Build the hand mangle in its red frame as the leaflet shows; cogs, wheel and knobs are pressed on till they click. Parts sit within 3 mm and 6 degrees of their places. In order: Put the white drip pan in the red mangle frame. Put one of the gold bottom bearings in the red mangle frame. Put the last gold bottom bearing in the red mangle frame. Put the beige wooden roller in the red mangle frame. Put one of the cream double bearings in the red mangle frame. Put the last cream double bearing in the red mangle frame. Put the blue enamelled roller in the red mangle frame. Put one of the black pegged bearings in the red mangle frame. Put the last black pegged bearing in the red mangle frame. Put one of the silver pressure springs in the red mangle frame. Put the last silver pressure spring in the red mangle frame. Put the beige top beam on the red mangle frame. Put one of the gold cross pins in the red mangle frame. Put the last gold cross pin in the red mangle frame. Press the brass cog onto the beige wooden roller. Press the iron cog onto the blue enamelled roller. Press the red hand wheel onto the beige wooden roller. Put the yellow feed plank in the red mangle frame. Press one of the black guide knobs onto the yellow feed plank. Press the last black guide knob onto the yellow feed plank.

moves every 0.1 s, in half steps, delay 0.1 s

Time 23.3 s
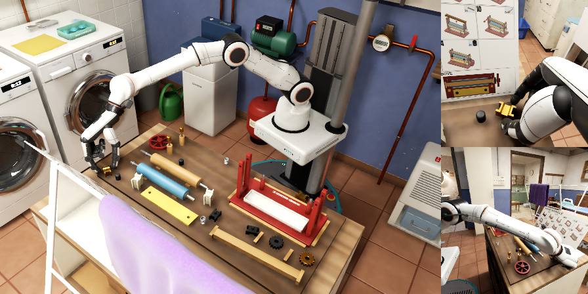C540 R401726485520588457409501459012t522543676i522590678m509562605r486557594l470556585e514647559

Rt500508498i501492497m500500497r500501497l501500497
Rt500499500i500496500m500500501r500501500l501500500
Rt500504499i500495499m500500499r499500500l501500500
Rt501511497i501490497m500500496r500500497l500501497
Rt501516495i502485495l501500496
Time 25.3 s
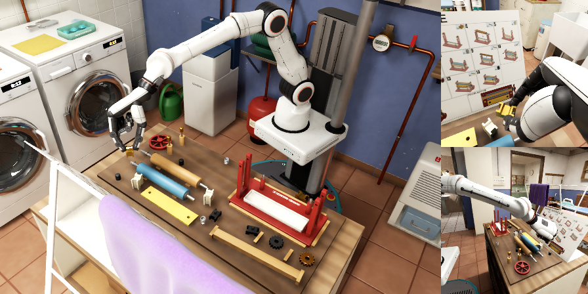C540 R432694478506588452401499486007t521546676i522585677m509564589r486560580l469559572e551617563

R603452478503524497500
R601456479503522497500
R602456480503522497500
R606458478503524497500
R617458475503528497500
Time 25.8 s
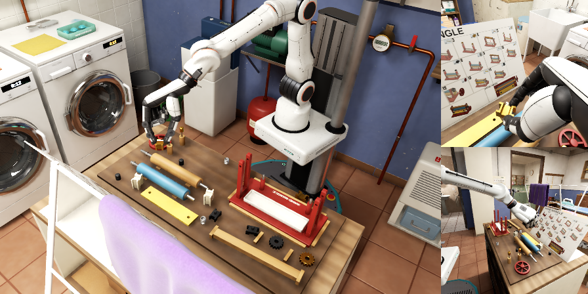C540 R460682472495588452400500509007t521546676i522585677m509564589r486560580l469559572e573610571

R623458474503530497500
R627460473501530498500
R626466474501530498500
R627472473503530497500
R627478473503530497500
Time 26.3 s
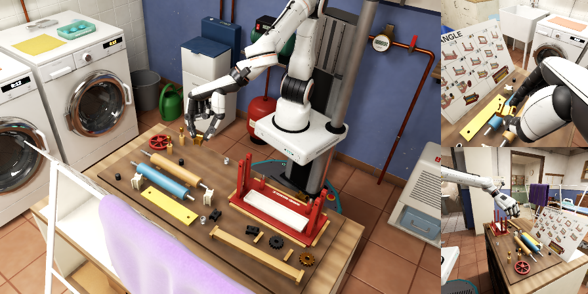C540 R492672465481588456408499538007t521546676i522585677m509564589r486560580l469559572e582609578

R630486469501530496500
R620500472501528496500
R600518476501522496500
R575534483501516496500
R545546491501510496500
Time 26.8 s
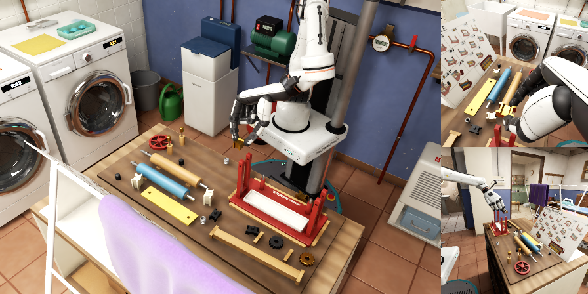C540 R521674459471588462420499559007t521546676i522585677m509564589r486560580l469559572e582610569

R518538497
R506520500
hold
hold
hold
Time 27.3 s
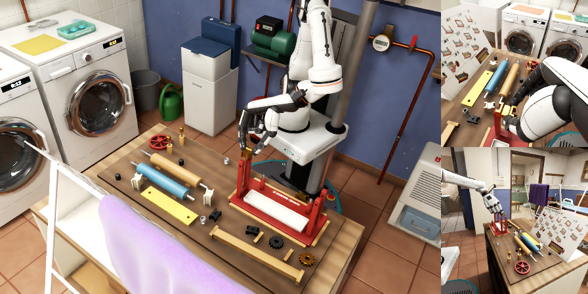C540 R523679458472588462421500561007t521546676i522585677m509564589r486560580l469559572e582610567

hold
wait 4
R496498505
hold
hold
hold
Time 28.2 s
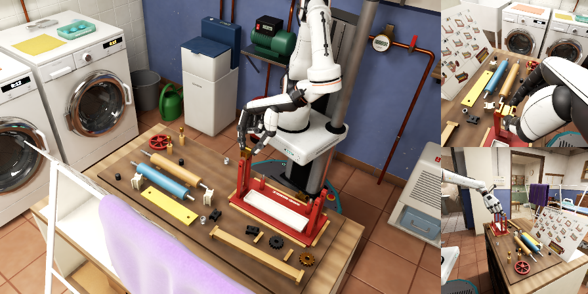C540 R523679458472588462420500561007t521546676i522585677m509564589r486560580l469559572e582610568

R500502503499504504500
R499504504496506507500
R499506502495504506500
R499504502
R500502503500500500500
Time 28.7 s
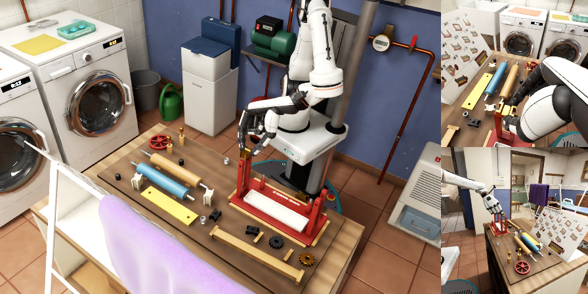C540 R523680458467586461422499563007t521546676i522585677m509564589r486560580l469559572e582610567

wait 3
Ri502485495
hold
hold
R497506503
R497514503
R500524503
R500530503
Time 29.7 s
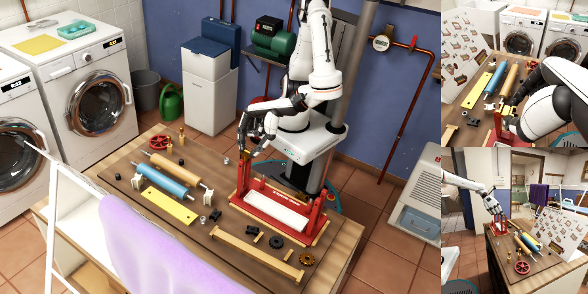C540 R522683458467586461422499563007t521546676i522585677m509564589r486560580l469559572e582610566

R500542503
R499552502
R500560503
R500566503
R500570503
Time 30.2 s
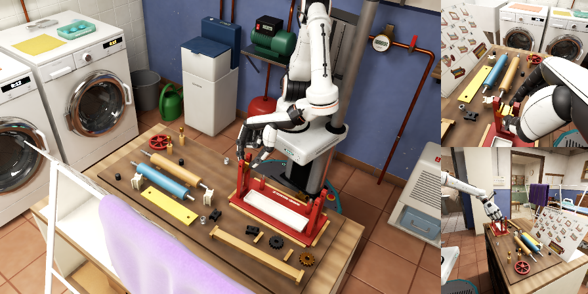C540 R523697458467586462422499563007t521546676i522585677m509564589r486560580l469559572e582611562

R499566502
R499562504
R499550504
R500536503
R500524503
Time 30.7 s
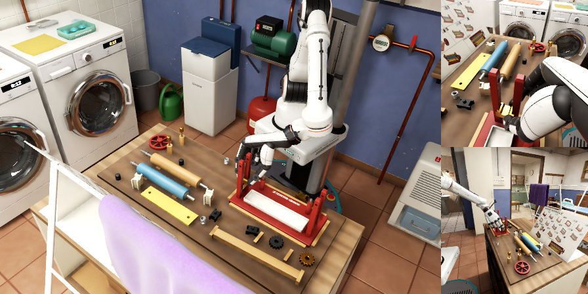C540 R522714458467586461422499563007t521546676i522585677m509564589r486560580l469559572e581612556

R500510503
hold
hold
Rt501507499i501492498
Rt500501500i500499500
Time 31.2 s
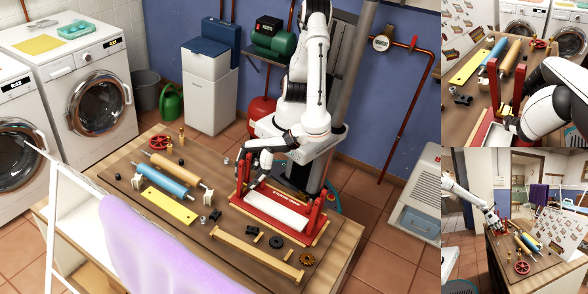C540 R523716458467586461422499563007t521546676i522585677m509564589r486560580l469559572e581612555

Rt500499500i500501500
Rt500499500i500501500
Rt500498500i500502500
Rt500497500i499502500
Rt500491500i499510500m500497504r500500504l501498504
Rt500490500i499512500m500499505r500498505l500498504
Rm500499511r500496506l501497508
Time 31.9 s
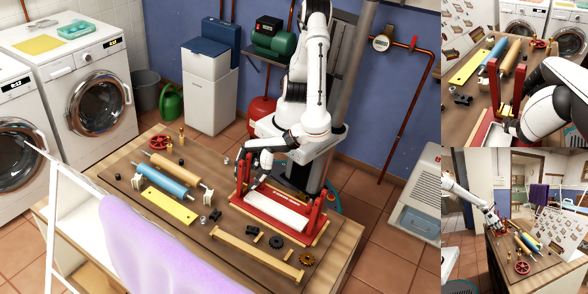C540 R523716458467586461422499563019t521538676i521594678m509562591r486560582l469558575e581612555

Rt500496500i500504500m500501507r500498507l500499505
Rm500500503r500499506l500500504
Rm499500503r500501505l501500502
Rr500500503l501500502
Rm500500503r500500503l501500502
